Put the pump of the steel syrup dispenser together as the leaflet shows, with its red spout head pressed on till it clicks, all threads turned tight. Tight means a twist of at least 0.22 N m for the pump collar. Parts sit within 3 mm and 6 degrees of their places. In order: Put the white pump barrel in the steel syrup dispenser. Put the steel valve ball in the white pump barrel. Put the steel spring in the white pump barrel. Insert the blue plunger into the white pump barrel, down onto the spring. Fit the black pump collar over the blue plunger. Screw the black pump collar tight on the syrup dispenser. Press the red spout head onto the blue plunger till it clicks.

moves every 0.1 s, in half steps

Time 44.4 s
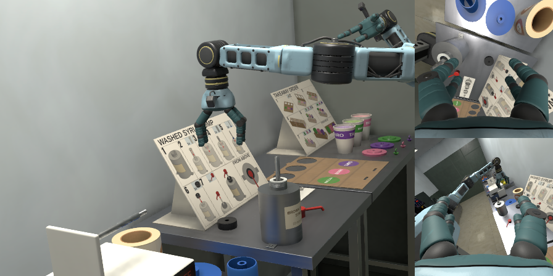C512 R623520691440507421430544557111t519434631i519566631m481566631r481434631e698577713 L505576591500600500403500525084t519550631i519450631m481450631r481550631e571529552

hold
R503502498 L504500499
R504512499e500512500 L503510500e498512504
R504530502e500530500 L504528502e498530504
R504546502e500544500 L503544500e498544504
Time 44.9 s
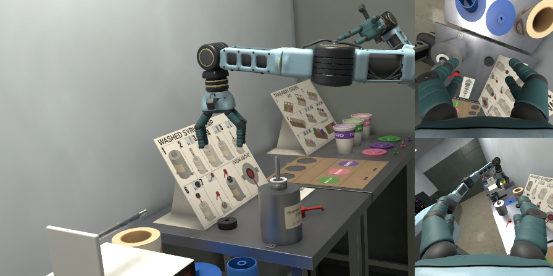C512 R623522691440507421430544557111t519434631i519566631m481566631r481434631e698579713 L505578591500600500403500525084t519550631i519450631m481450631r481550631e571531552

R503554500e499552498 L503552500e500550503
R503550500e499550498 L503550500e500550503
R504538499e495542504 L504538499e498546504
R504520499 L504520499
hold
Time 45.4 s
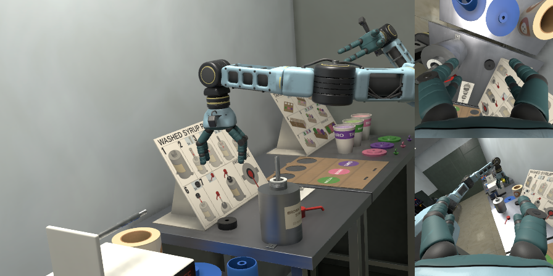C512 R623532691440507421430544557111t519434631i519566631m481566631r481434631e698589713 L504588591500600500403500525084t519550631i519450631m481450631r481550631e571542552

hold
hold
hold
L503490500
L504482502
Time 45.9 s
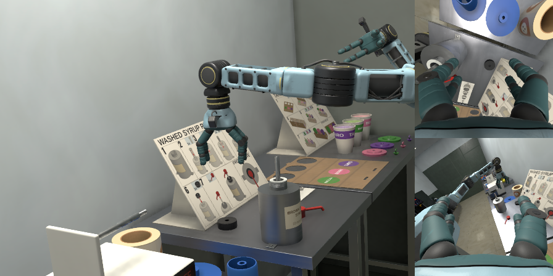C512 R623532691440507421430544557111t519434631i519566631m481566631r481434631e698589713 L504588591500600500403500525084t519550631i519450631m481450631r481550631e571541552

L504492512500492500500
L503512525500482500500
L502536536500472500500
L499552543500464500500
L500562544500458500500
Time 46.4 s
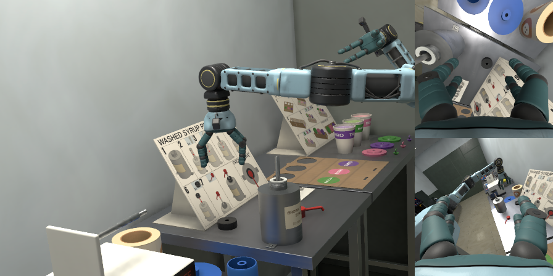C512 R623532691440507421430544557111t519434631i519566631m481566631r481434631e698589713 L504592596500600500400500510084t519550631i519450631m481450631r481550631e569542556

L500564544501458502500
L501564542501458502500
L499566540501458502500
L501566539500456500500
L500568537500456500500
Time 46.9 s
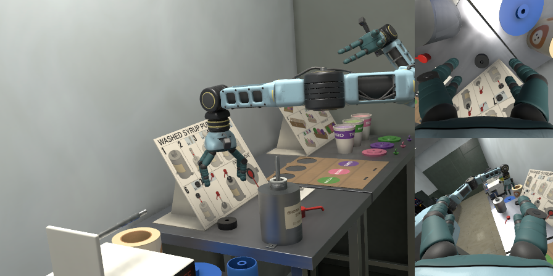C512 R623532691440507421430544557111t519434631i519566631m481566631r481434631e698589713 L503607606500600499403500476084t519550631i519450631m481450631r481550631e567546563

L502568536501456502500
L502570533501458502500
L502570530501458502500
L502572526501458502500
L501572522501458502500
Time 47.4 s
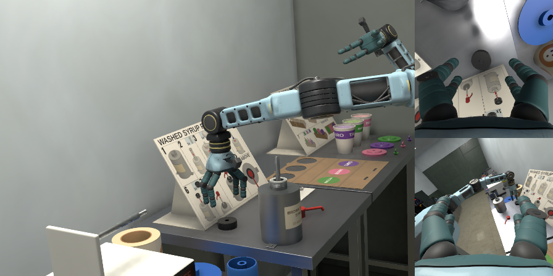C512 R623532691440507421430544557111t519434631i519566631m481566631r481434631e698589713 L503624613500600500416500445084t519550631i519450631m481450631r481550631e566553572

L502570516501460502500
L503558510500472500500
L504542505500484500500
L504522502
hold
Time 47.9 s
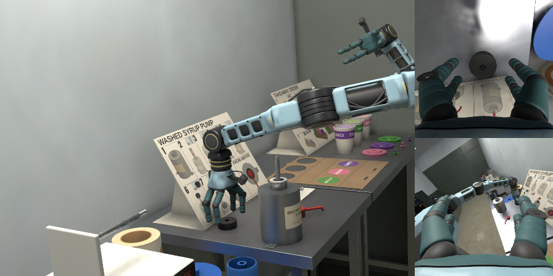C512 R623532691440507421430544557111t519434631i519566631m481566631r481434631e698589713 L503636616501600500429500429084t519550631i519450631m481450631r481550631e566559578

L504500499501498502500
hold
hold
hold
L504510499t500494500i500507500m500507500r500494500
